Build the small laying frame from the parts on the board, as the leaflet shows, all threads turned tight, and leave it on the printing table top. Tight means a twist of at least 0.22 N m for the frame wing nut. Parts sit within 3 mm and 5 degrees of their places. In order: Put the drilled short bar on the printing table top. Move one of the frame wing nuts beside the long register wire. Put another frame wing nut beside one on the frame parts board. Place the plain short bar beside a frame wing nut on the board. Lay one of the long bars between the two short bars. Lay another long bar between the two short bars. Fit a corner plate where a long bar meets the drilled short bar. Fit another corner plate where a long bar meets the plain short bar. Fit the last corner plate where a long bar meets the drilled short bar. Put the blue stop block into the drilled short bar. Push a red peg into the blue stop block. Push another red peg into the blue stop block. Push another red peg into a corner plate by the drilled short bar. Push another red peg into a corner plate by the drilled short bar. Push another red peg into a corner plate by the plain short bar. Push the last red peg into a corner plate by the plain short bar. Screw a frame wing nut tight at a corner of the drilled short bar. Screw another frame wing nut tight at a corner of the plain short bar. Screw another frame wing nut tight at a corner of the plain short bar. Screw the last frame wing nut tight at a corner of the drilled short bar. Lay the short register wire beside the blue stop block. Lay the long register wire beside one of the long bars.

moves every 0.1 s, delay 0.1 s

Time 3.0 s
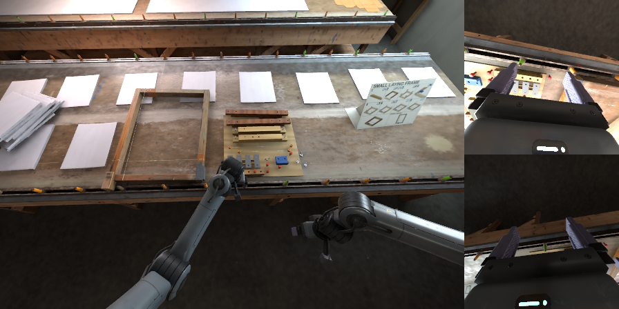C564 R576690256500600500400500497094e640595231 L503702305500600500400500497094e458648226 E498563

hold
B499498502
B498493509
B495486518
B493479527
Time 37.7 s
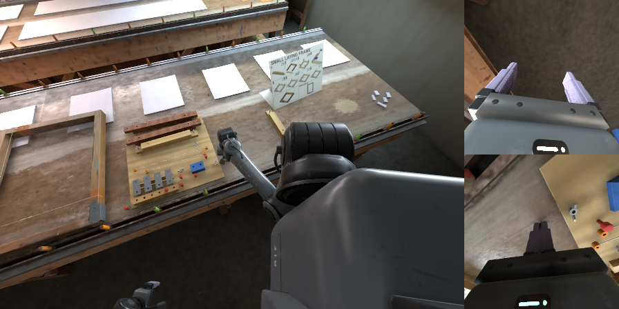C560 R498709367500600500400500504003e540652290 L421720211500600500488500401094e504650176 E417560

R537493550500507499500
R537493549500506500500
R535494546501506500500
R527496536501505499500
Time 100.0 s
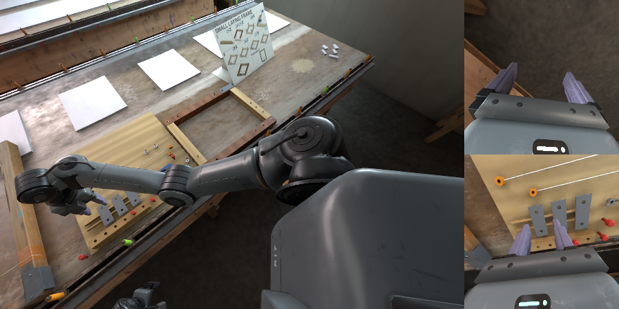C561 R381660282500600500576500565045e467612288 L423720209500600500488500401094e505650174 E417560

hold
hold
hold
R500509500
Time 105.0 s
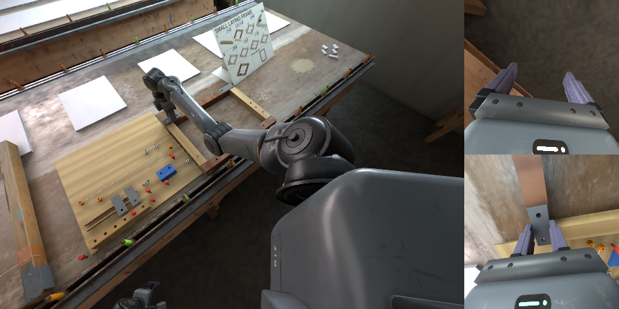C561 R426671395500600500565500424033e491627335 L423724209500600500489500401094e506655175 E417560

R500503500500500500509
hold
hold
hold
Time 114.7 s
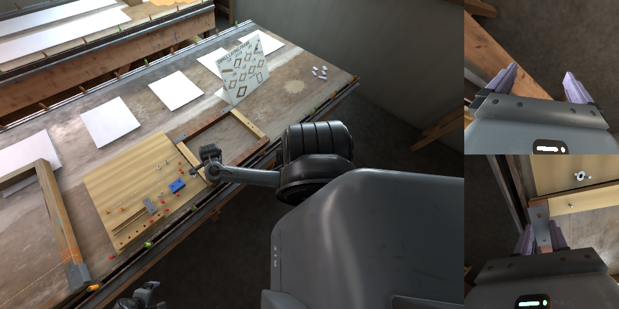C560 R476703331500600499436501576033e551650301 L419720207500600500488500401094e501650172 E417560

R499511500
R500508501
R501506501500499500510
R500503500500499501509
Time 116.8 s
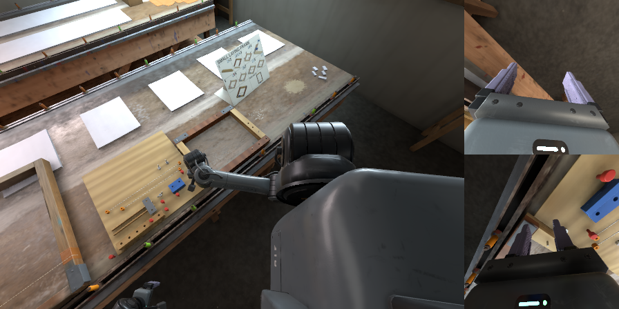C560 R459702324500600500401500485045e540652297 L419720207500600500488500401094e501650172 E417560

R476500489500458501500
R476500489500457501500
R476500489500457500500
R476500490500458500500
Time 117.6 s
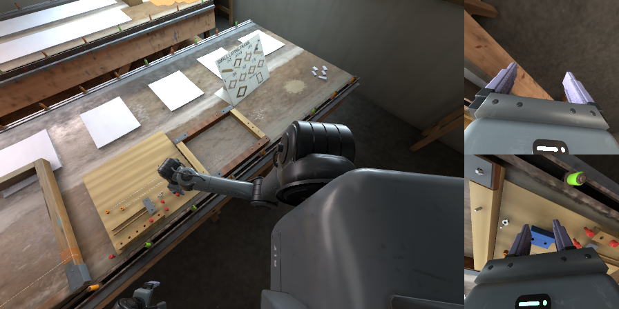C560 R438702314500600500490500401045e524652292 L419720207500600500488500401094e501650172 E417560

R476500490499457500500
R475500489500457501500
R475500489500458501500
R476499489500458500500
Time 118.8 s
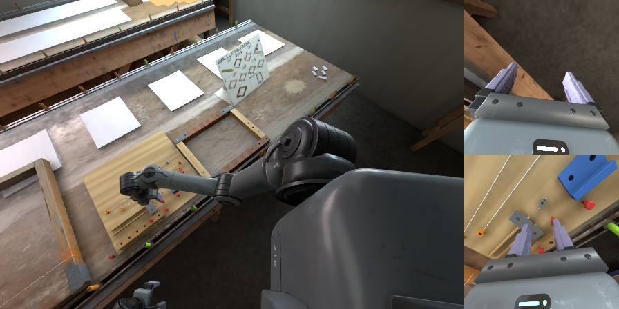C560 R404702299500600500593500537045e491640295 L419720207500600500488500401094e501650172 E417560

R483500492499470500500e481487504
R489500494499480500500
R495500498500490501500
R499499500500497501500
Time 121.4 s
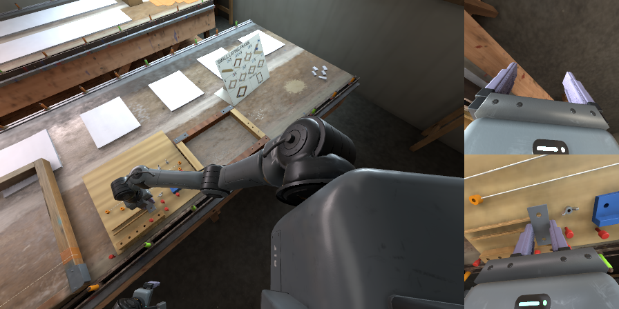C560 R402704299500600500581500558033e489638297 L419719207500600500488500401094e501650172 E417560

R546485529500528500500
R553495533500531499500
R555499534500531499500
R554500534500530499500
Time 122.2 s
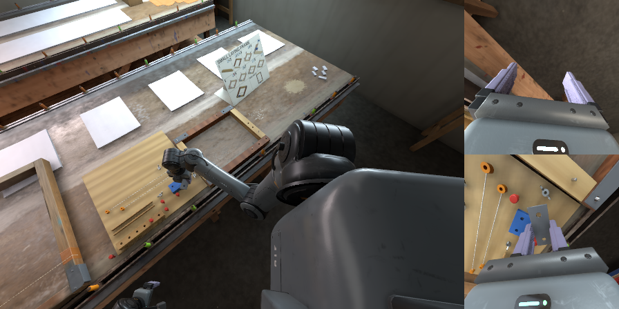C560 R448699328500600500597500476033e523652284 L419719207500600500488500401094e501650172 E417560

R553500534500520500500
R553500533500518499500e520500489
R553500533500516499500
R553500533500514500500
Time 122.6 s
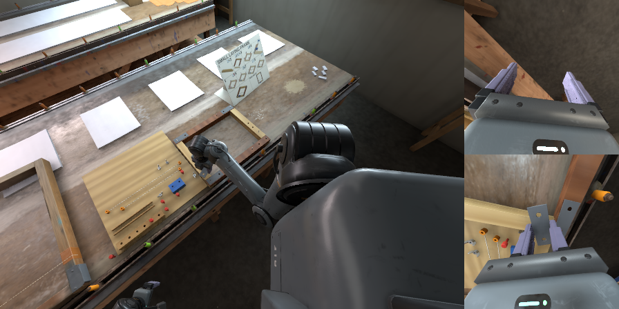C560 R474700344500600499585500448033e532652278 L419720207500600500488500401094e501650172 E417560

R552501533500512500500
R552500533501511499500
R552499534501510499500
R553500534500508500500
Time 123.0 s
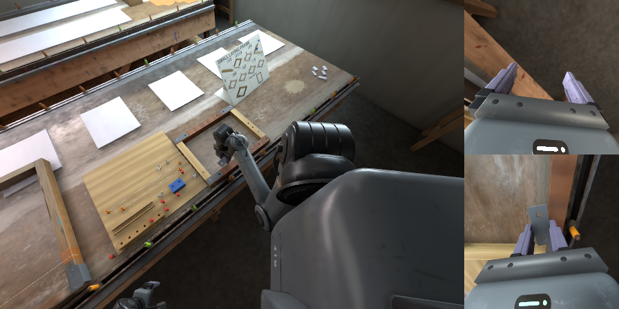C560 R495700357500600500576500435033e531652276 L419720207500600500488500401094e501650172 E417560

R553500534500507500500
R552500534501507499500
R552500534500506499500
R553500534500505500500
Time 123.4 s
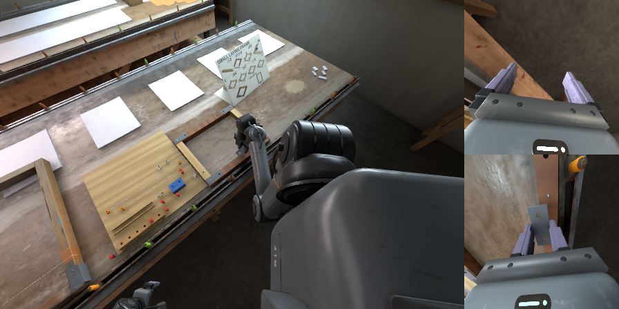C560 R522700374500600499568499427033e528652284 L419720207500600500488500401094e501650172 E417560

R550499533500504500500
R547499531501503500500
R536500524501502500500
R524500516
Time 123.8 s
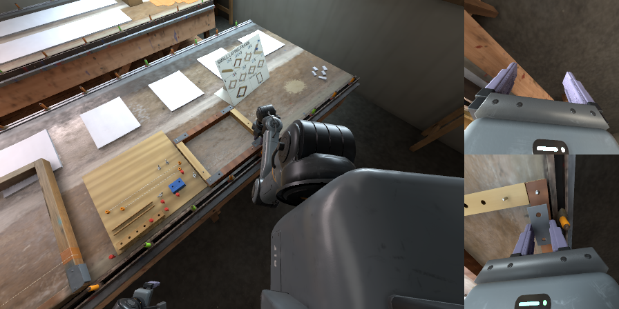C560 R539700385499600500565500424033e530652296 L419720207500600500488500401094e501650172 E417560

R512500508500501499500
hold
hold
hold
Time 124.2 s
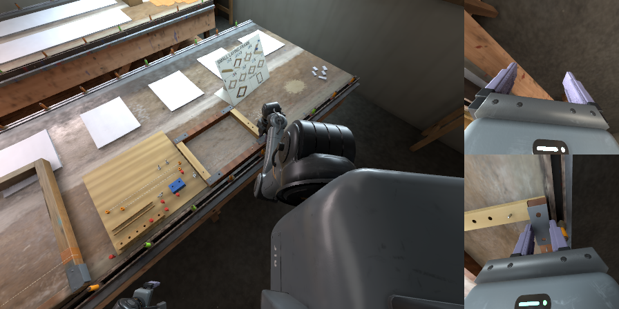C560 R542700387500600500564500424033e531652299 L419720207500600500488500401094e501650172 E417560

R499507500
R499514500
R499515499
R500512499
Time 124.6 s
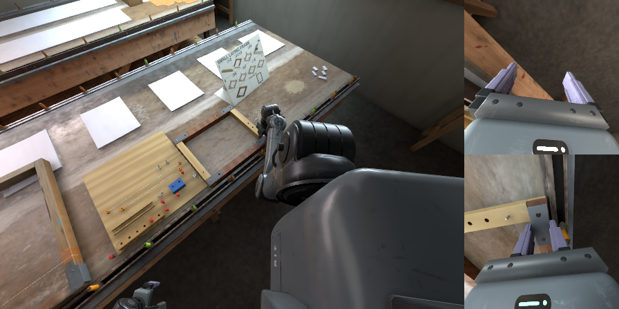C560 R542705387500600500564500424033e533652298 L419720207500600500488500401094e501650172 E417560

R500509500
R499506500500500501510
R500503500500500500509
R500501500
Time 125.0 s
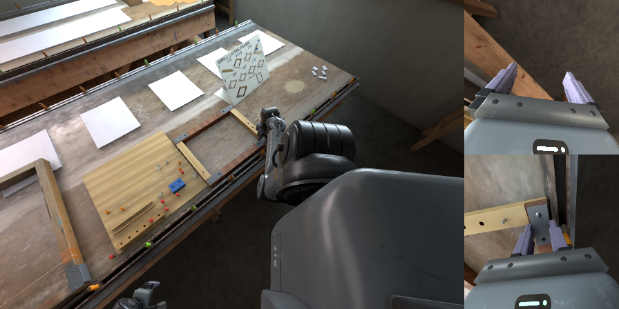C560 R542707387500600500564500424037e534652298 L419720207500600500488500401094e501650172 E417560

hold
hold
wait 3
R496491501500501500540
R489483502500503500540
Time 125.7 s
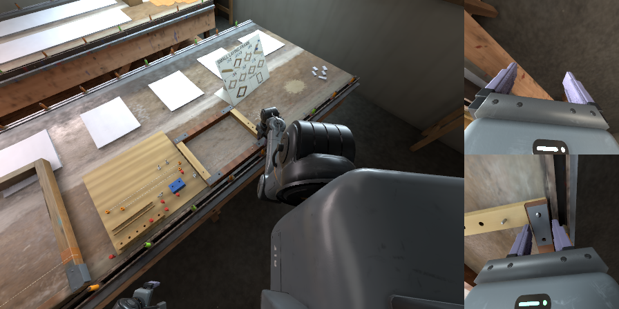C560 R542707387500600500564500423042e534652298 L419720207500600500488500401094e501650172 E417560

R472487505500508500540
R455495507500514500540
R442499507500518500529
R437500505500520501500
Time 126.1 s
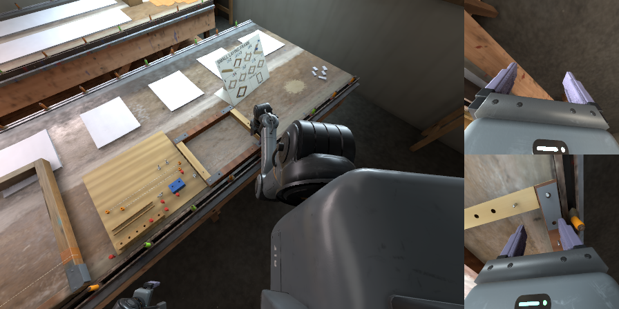C560 R527702389501600500551500414079e532652300 L419720207500600500488500401094e501650172 E417560

R435500501500520501500
R434500496500521500500
R434499491500521500500
R436500487500521501500
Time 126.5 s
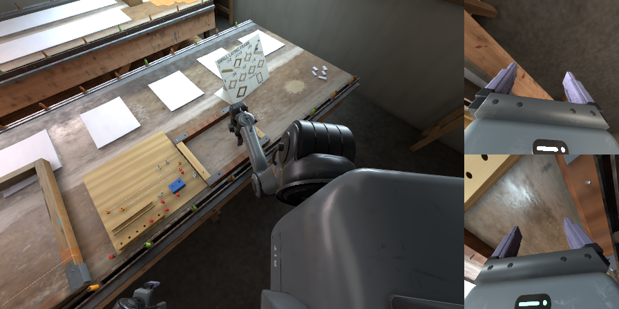C560 R494702388501600500518500402086e528651304 L419720207500600500488500401094e501650172 E417560

R437500481500520501500
R440500475500520500500
R443500468500520500500
R446500463500520501500
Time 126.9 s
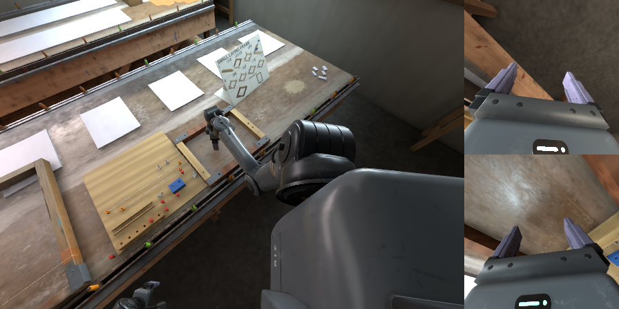C560 R470702379501600500491500400086e522650305 L419720207500600500488500401094e501650172 E417560

R450500458500520501500
R453500454500520500500
R458500451499520500500
R461500448499520501500
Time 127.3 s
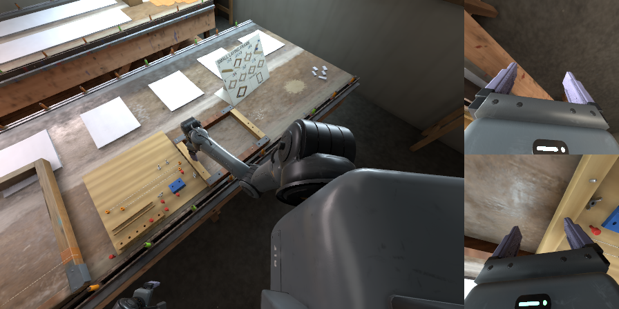C560 R449702360501600500461501408086e518649302 L419720207500600500488500401094e501650172 E417560

R464500445500520501500
R467500444500520500500
R472500446499518500500
R477500452499516500500
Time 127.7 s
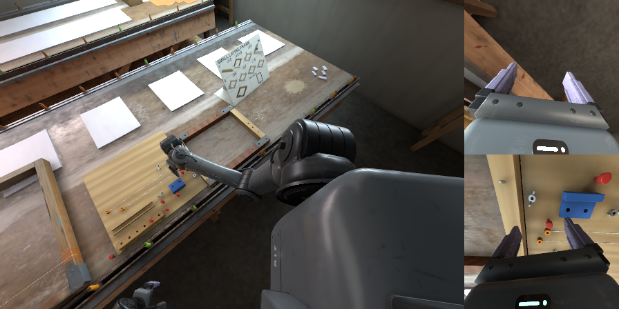C560 R432702333500600500432500426086e514649298 L419720207500600500488500401094e501650172 E417560

R485503466500511500500 L500500500
R492505480500506500500
R497504492
R499501498
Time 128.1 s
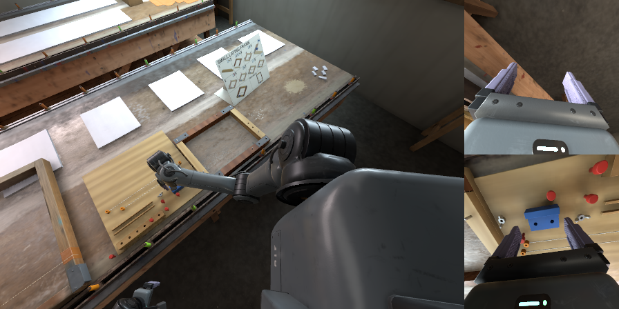C561 R430706325500600500424500435086e513651298 L421722209500600500488500401094e503652174 E417560

hold
R500500500500500500500
hold
R500501500
R500506501
R500512501500501500500
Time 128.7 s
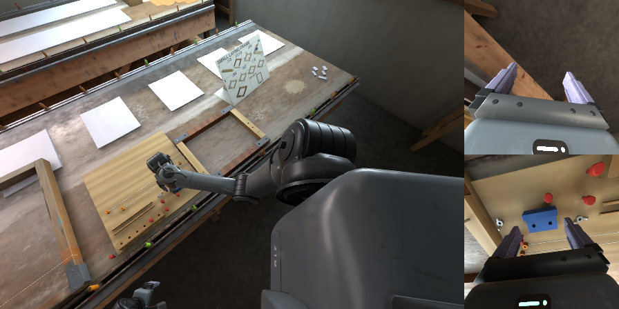C560 R427705323500600500424500435086e511649296 L419720207500600500488500401094e501650172 E417560

R500517500
R500519500
R500516500
R500512499500500501474
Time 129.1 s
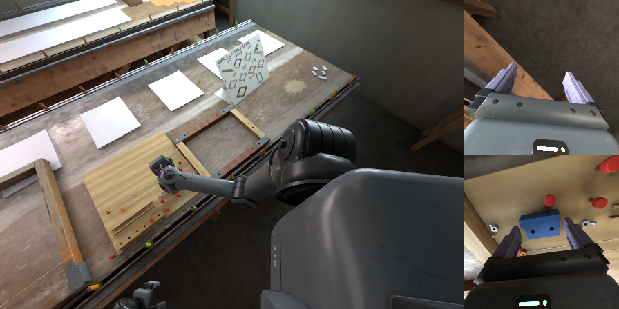C560 R427713322500600500424500435086e510649293 L419720207500600500488500401094e501650172 E417560

R500506500
hold
R500500500
hold
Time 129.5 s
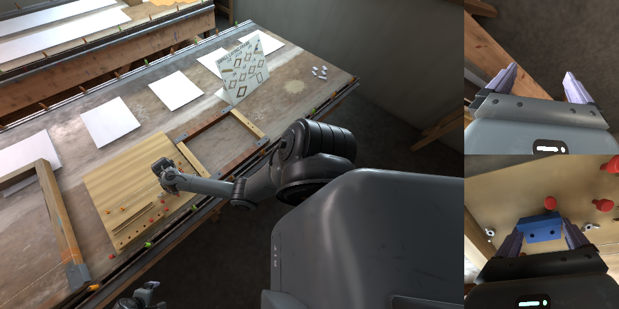C560 R427714322499600500424499435072e510649292 L419720207500600500488500401094e501650172 E417560

hold
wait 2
R501487501
R503475503500498500500
R512472513500494499500
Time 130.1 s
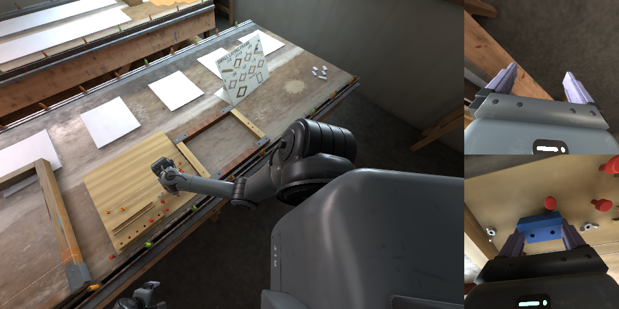C560 R428710322499600500424499435071e512649294 L419720207500600500488500401094e501650172 E417560

R524475523500490499500
R535484533500485500500
R543494540500481500500
R546499543500479500500
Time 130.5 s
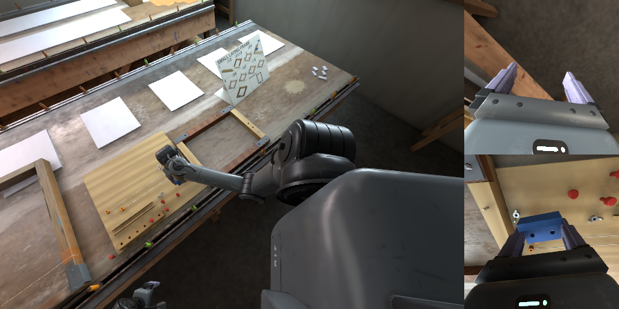C560 R442701336499600500441500419071e522651297 L419720207500600500488500401094e501650172 E417560

R546499544500479500500
R545499544500480499500
R545499543500480499500
R546499544501480500500
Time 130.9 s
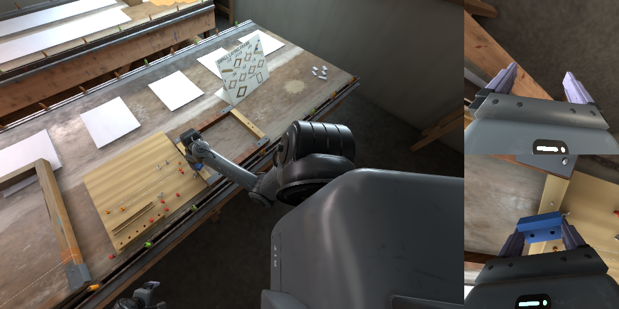C560 R460701353500600499465499406071e529652296 L419720207500600500488500401094e501650172 E417560

R546499544501480500500
R546499543500480500500
R545499543500479500500
R545499544501479500500
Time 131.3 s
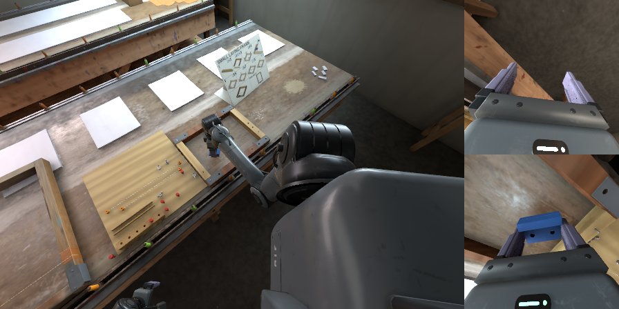C560 R481700373499600499496499400071e528652297 L419720207500600500488500401094e501650172 E417560

R546499544501480499500
R546498544501480499500
R545498544501479500500
R545498543500479500500
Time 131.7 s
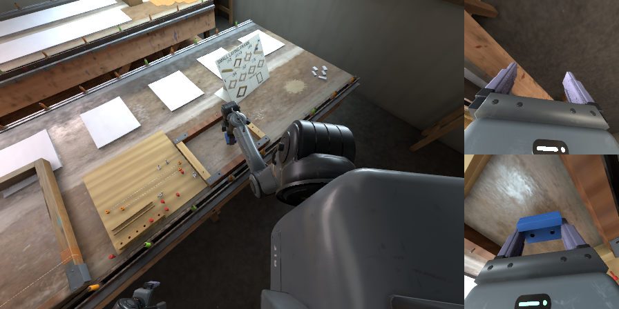C560 R501700392500600500527500404071e528650308 L419720207500600500488500401094e501650172 E417560

R545498543500480500500
R544498542501481500500
R540499538501482500500
R531499528500486499500
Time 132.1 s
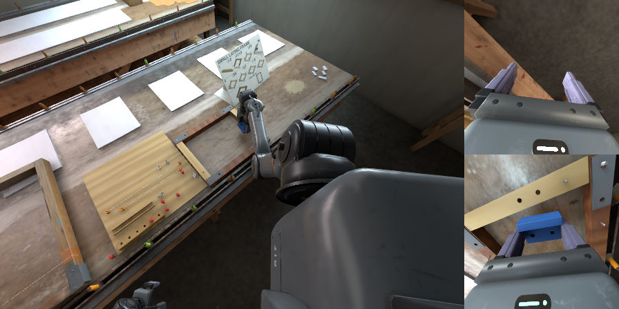C560 R520700411499600500555500417071e532644324 L419720207500600500488500401094e501650172 E417560

R520499519500491499500
R509500509
hold
R500500499501500500500
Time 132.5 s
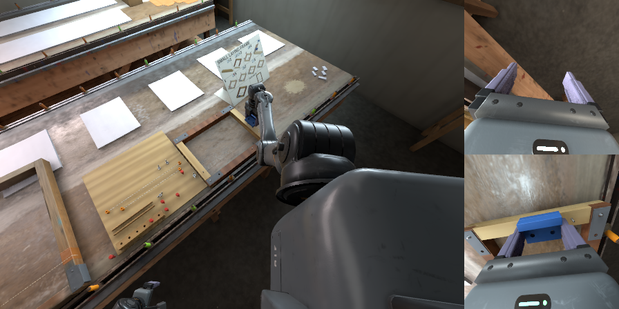C560 R528699418500600499564499424071e534642329 L419720207500600500488500401094e501650172 E417560

hold
hold
R500510500
R500520500499501500500e502500500
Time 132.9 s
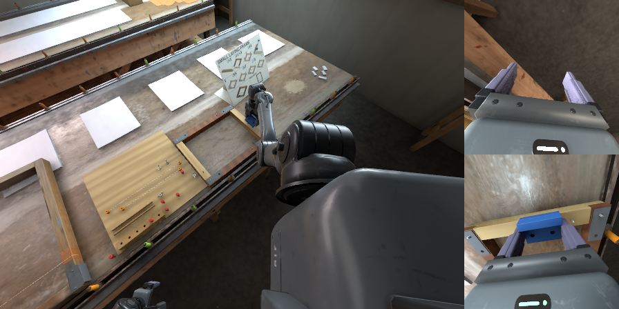C560 R528700418500600500565500424071e535642329 L419720207500600500488500401094e501650172 E417560

R500518500
R499511500500500500511
R500505501
hold
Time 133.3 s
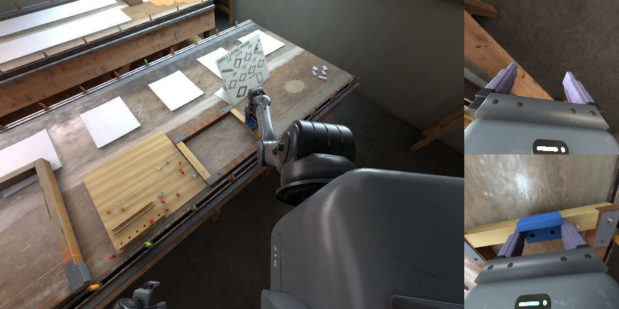C560 R528707418500600499564499423071e535642329 L419720207500600500488500401094e501650172 E417560

hold
hold
hold
hold
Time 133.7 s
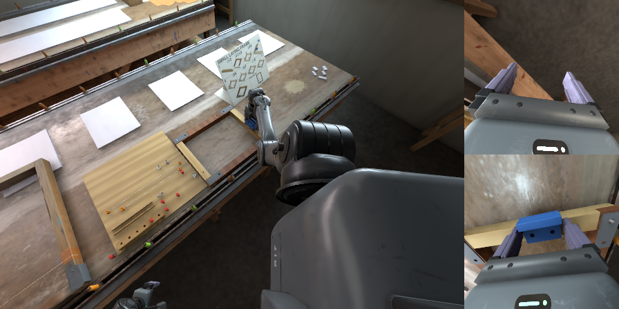C560 R528707418500600499564499423082e535642329 L419720207500600500488500401094e501650172 E417560

hold
R497491498500501500460
R492484494501502501460
R480487485501506502460
R469495474500510503500
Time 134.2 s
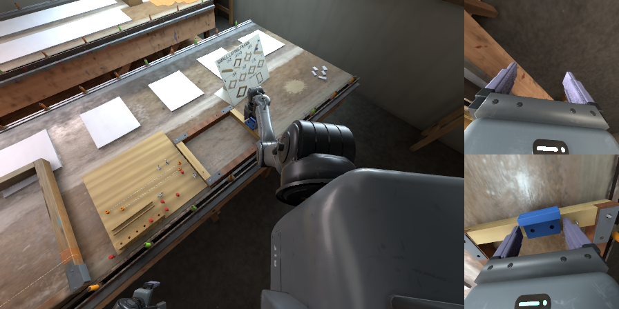C560 R525702416499600500562501421082e532644325 L419720207500600500488500401094e501650172 E417560

R459498466501513504500
R454499463501514505460
R452500462500515505473
R452499462500515505500
